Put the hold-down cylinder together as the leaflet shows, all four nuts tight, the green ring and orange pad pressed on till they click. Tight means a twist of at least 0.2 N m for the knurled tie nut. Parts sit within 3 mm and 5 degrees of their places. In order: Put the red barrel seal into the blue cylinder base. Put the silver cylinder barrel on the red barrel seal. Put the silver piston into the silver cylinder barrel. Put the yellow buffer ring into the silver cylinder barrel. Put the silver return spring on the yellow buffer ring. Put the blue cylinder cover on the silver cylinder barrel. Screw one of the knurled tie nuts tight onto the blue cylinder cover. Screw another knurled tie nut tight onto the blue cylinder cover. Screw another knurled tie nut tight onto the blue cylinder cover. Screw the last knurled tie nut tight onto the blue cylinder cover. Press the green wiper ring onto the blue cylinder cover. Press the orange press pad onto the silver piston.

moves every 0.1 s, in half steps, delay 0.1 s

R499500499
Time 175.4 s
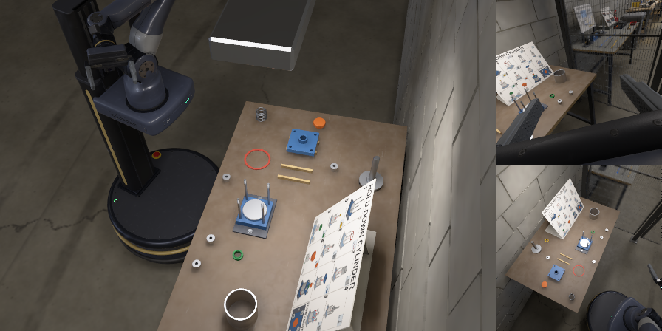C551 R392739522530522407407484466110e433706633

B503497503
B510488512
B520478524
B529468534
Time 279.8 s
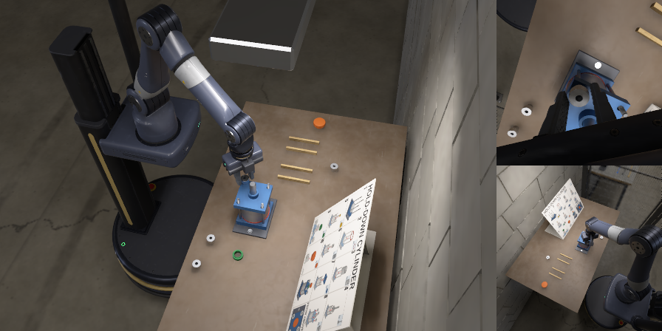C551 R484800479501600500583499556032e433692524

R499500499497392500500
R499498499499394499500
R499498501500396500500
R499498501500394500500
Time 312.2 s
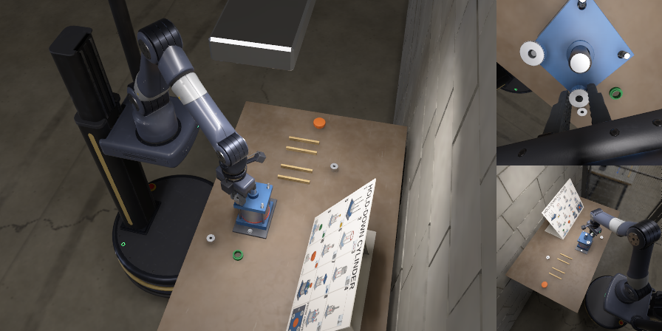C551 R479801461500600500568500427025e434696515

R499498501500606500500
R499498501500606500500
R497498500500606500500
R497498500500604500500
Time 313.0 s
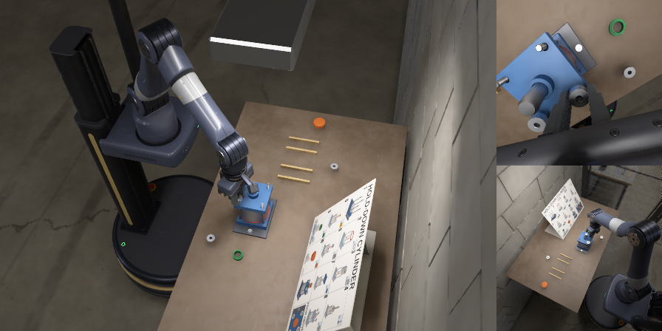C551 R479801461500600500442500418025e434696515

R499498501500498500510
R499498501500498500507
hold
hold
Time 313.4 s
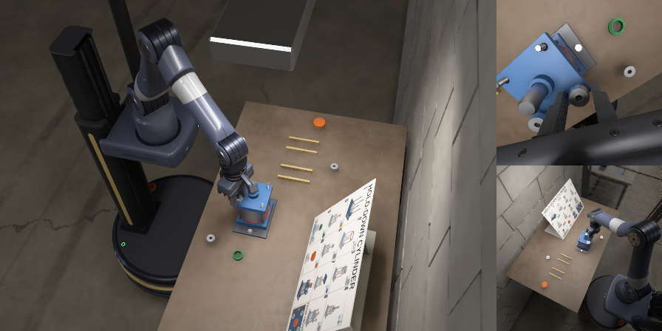C551 R479801461500600500442500418034e434696515

R500498500500492500500
R499498499500456500500
R499500499500416500500
R499500501500398500500
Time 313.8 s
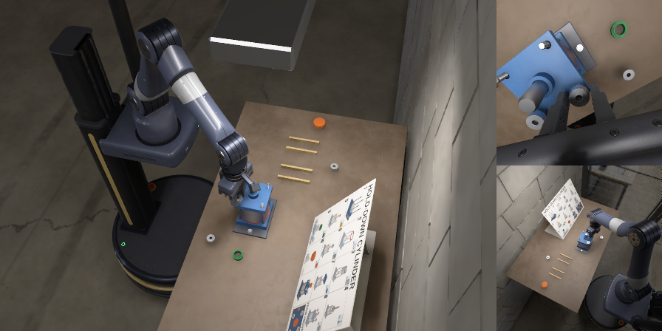C551 R479800461500600500454500411032e434696515

R499500501500394500500
R499498501500396500500
R500498500500396500500
R500498500500394500500
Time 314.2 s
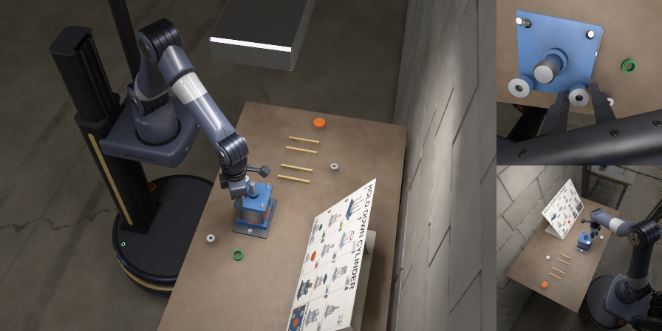C551 R479801461500600500529500404032e434696515

R499500501500394500500
R499500501501394499500
R499500501501392499500
R499498499500394500500
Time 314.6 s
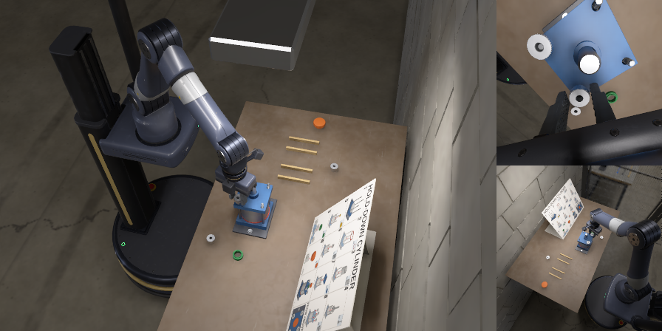C551 R479801461500600500584500446032e434696515

R499498499500394500500
R499500501500394500500
R499500501500394500500
R499498501500394500500
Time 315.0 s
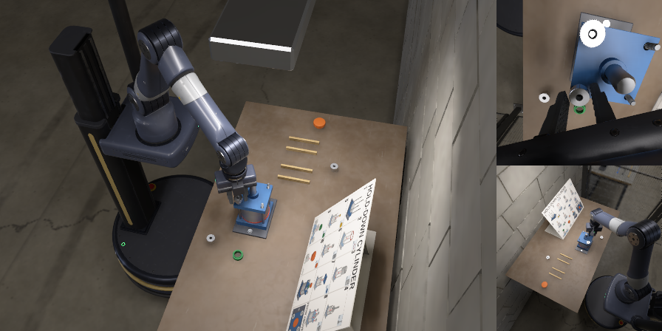C551 R479800461500600500598500522032e434696514

R499498501500394500500
R499500501499394499500
R500500500499396499500
R500498500500394500500
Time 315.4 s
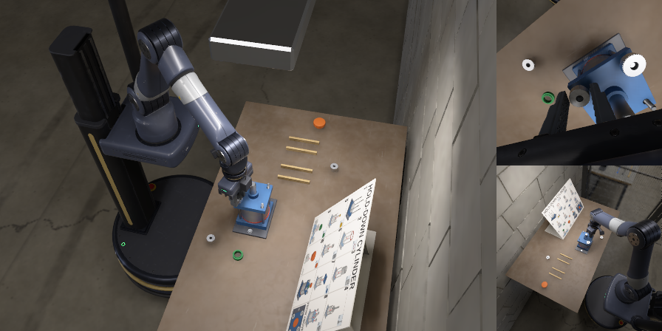C551 R479800461500600500552500585032e434696515

R500498500500396500500
R499500501500396500500
R497500500500394500500
R499500501500394500500
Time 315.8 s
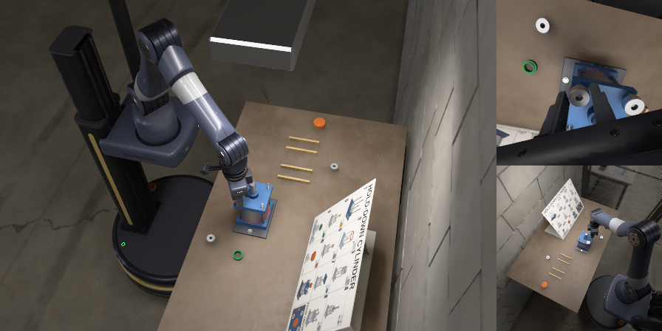C551 R479800461500600500467500594032e434696515

R500498500500392500500
R500498500500392500500
R499500501500396500500
R499500501500396500500
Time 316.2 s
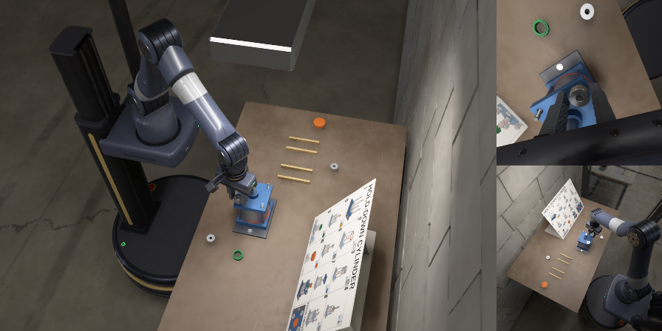C551 R479800461500600500409500541032e434696515

R499498501501402499500
R500498500501440499500
R499500499499478499500
R497500500
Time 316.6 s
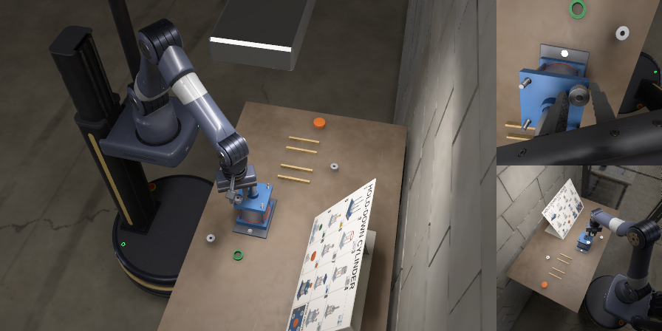C551 R479800461500600501403500478032e434696514

R499498501500500500488
hold
hold
hold
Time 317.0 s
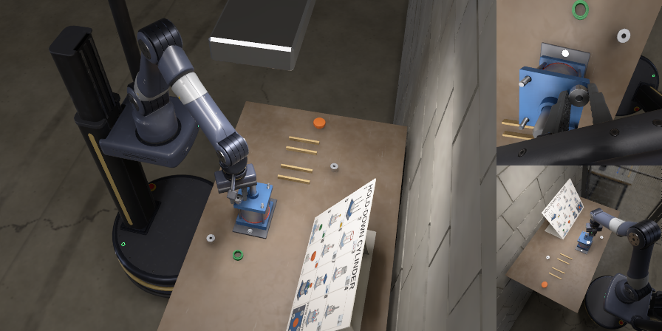C551 R479800461500600500403500476025e434696515

R499500501500508500500
R499500501500544500500
R499500501500584500500
R499500501500602500500
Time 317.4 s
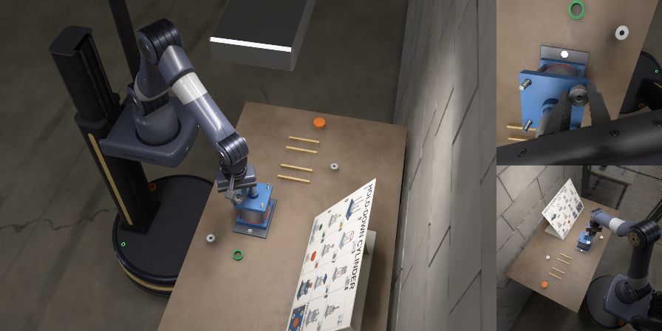C551 R479800461500600500401500489024e434696515

R499500501500606500500
R499500501500606500500
R499500501501606501500
R499500501501604501500
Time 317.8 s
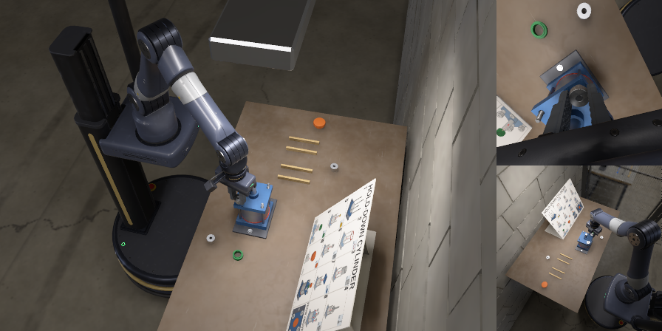C551 R479800461500600500416500555024e434696515

R499500501500606500500
R499500501500606500500
R499500501500606500500
R499500501500608500500
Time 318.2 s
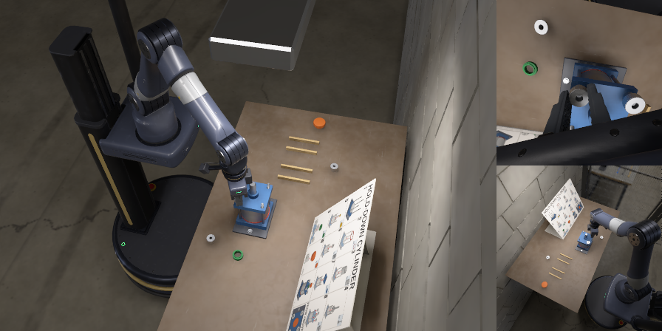C551 R479800461500600500489500599024e434696515

R500500500501606501500
R500498500501604501500
R500498500500606500500
R500498500499606499500
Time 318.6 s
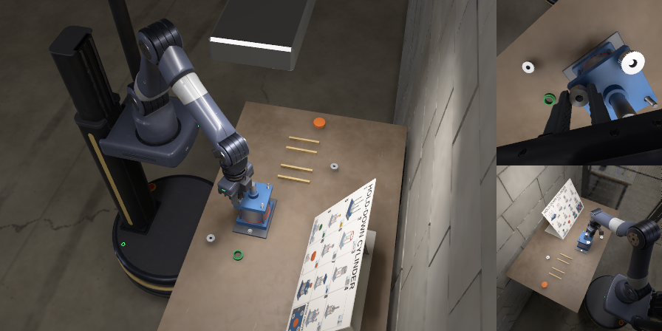C551 R479801461499600501564500577024e434696514

R499498499500604500500
R499498499500604500500
R497498500500604500500
R499498501500606500500
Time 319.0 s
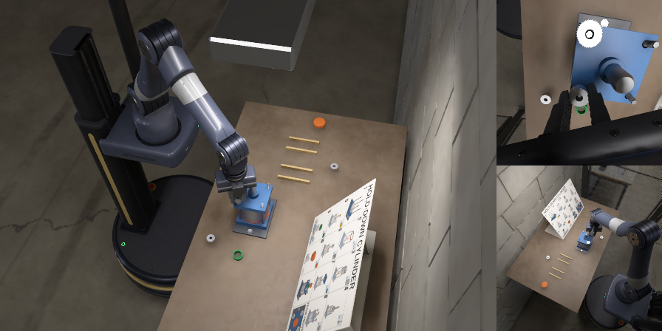C551 R479801461500600501598500518024e434696514

R499498501500606500500
R499498501500604500500
R499498501500606500500
R499498501500606500500
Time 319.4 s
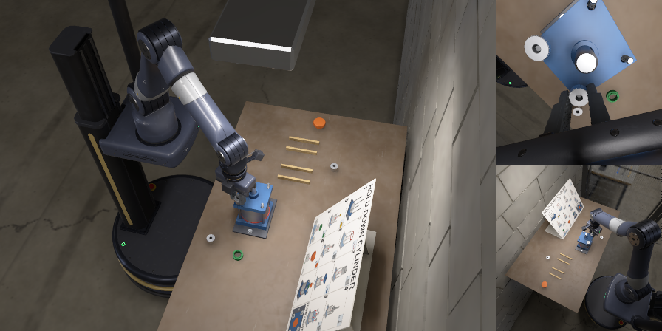C551 R479801461500600500575500434024e434696515

R499498501500606500500
R499498501501606501500
R500498500501604501500
R500498500500606500500
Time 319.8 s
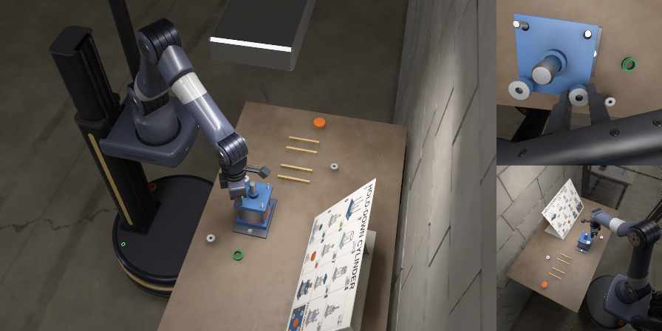C551 R479801461500600500506500400024e434696515

R500498500500600500500
R500498500500562500500
hold
hold
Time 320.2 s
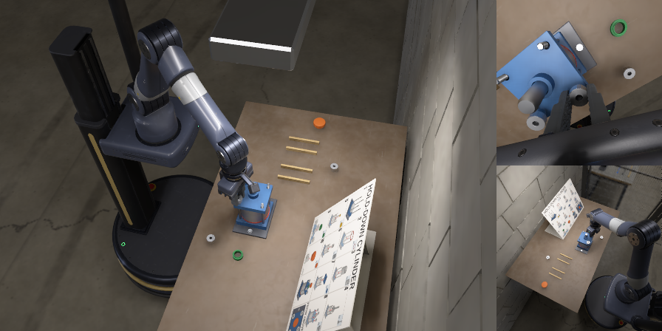C551 R479801461500600500444500417024e434696514

hold
R500498500500500500510
R500498500500500500508
hold
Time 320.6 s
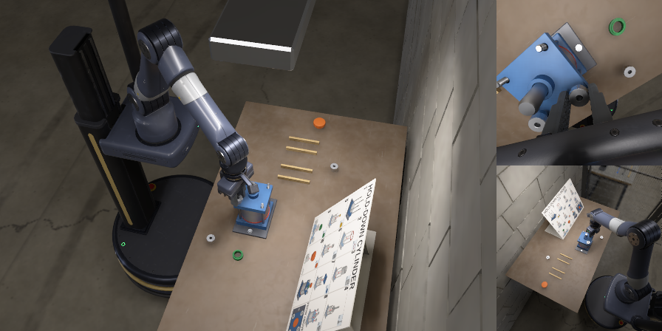C551 R479800461500600500442500418031e434696514

hold
R497500500500476500500
R497500500500432500500
R499500501500402500500
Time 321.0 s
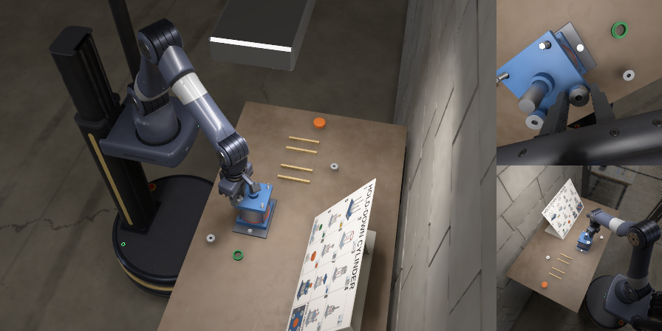C551 R479801461500600500455500411032e434696514

R499498501500392500500
R499498501499392499500
R499498501499390499500
R499500501500390500500
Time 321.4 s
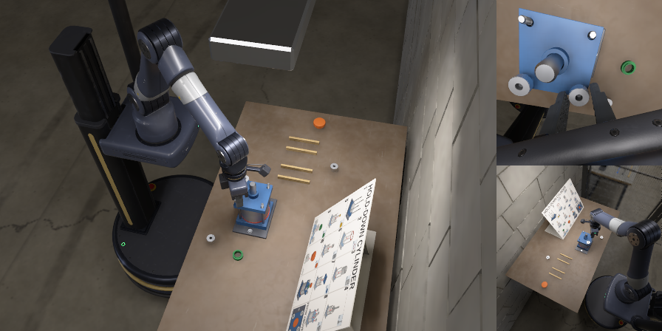C551 R479800461500600500533500405032e434696515

R500500500500390500500
R500498500500392500500
R500498500500392500500
R499498501500390500500
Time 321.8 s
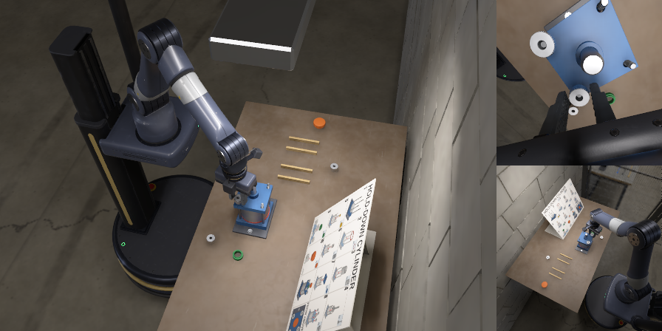C551 R479801461500600500587500450032e434696515

R499500501500392500500
R497500500500392500500
R499500499500390500500
R500498500500390500500
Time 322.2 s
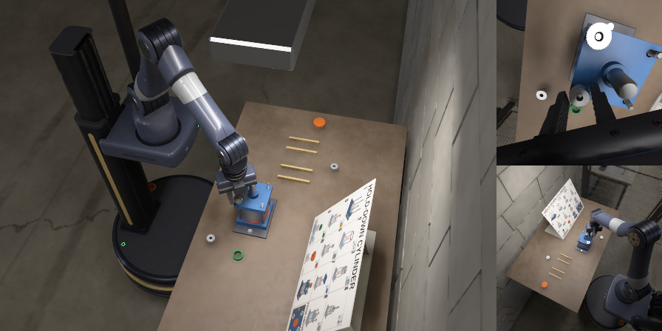C551 R479801461500600500592500539032e434696515

R499498501500390500500
R499500501500392500500
R499500501500392500500
R500498500500392500500
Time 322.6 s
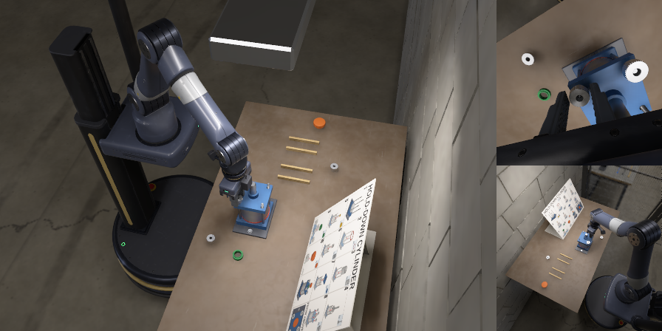C551 R479801461500600500533500594032e434696515

R500498500500392500500
R499500501500392500500
R499500501500390500500
R497498500500392500500
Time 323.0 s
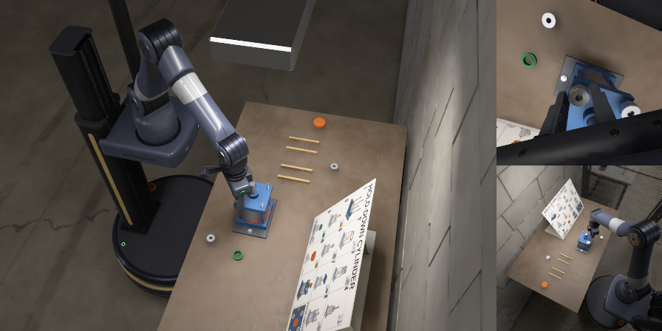C551 R479801461500600500454500589032e434696515

R499498499500392500500
R500500500500392500500
R499500501500390500500
R499500501500390497500
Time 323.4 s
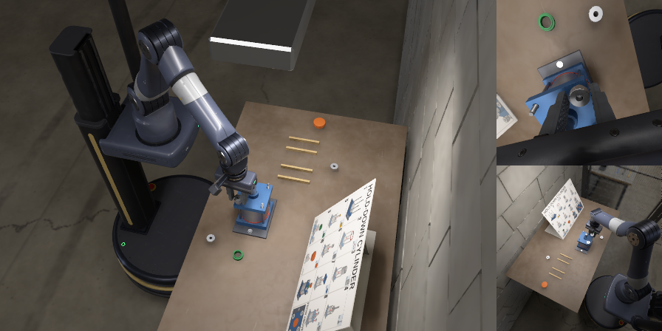C551 R479801461499600500404499527032e434696514

R499498501500390497500
R499498501500416500500
R500498500500460500500
R500500500500490500500
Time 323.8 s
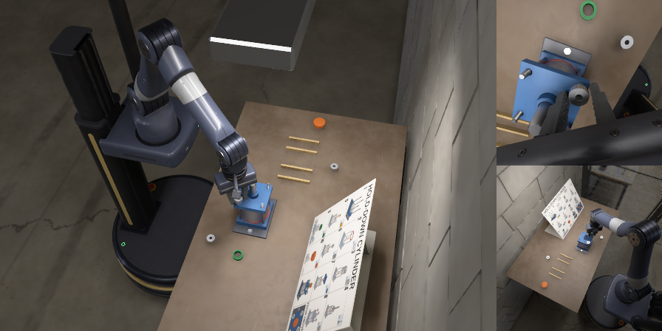C551 R479800461500600500408500460032e434696515

hold
R499500501500500500478
hold
hold
hold
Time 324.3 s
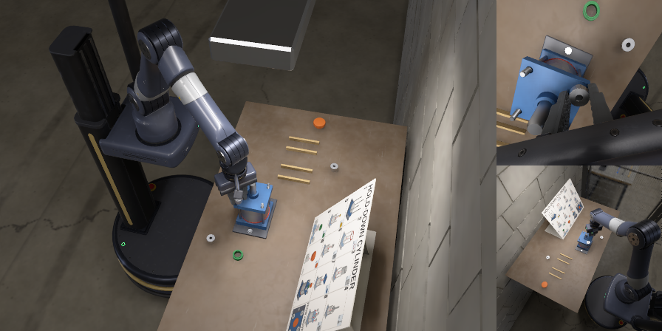C551 R479801461500600500409500458025e434696514

hold
hold
R499498499500526500500
R499498499500570500500
R499498499500598500500
